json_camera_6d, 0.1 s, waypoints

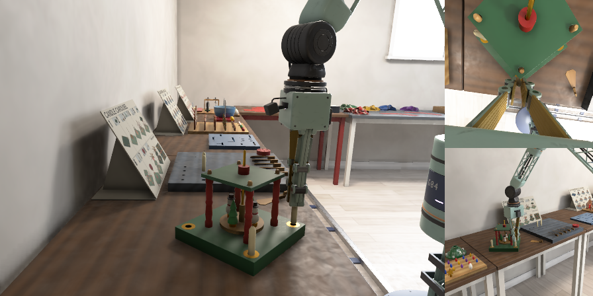R 171 110 768, -3 97 23, -5 -23 97, 13. Camera 381, 3 -97 -22
{"arm": {"position": [0.171, 0.110, 0.768], "rotation": [-0.998, -0.014, -0.058, -0.053, -0.229, 0.972], "gripper": 0.013}}

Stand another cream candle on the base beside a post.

{"arm": {"position": [0.171, 0.117, 0.770], "rotation": [-0.998, -0.016, -0.058, -0.053, -0.229, 0.972], "gripper": 0.008}}
